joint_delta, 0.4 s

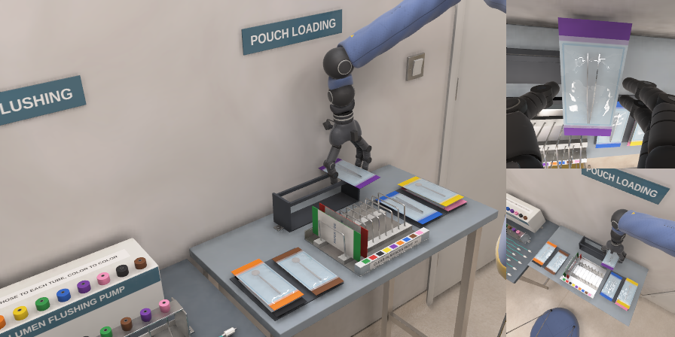R joints 102 45 -127 101 -67 1 -109, 733 -391 109, -4 -11 -99, -30 -95 12, 97, tips 0 -61 177, 15 59 178, -15 59 178. Torso joints 859. Base. Camera 21 936 859, 57 -69 -44, -79 -61 -6

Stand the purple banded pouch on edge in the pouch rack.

R498573522518563522453494t500504500i500496500m500496500 B500500500
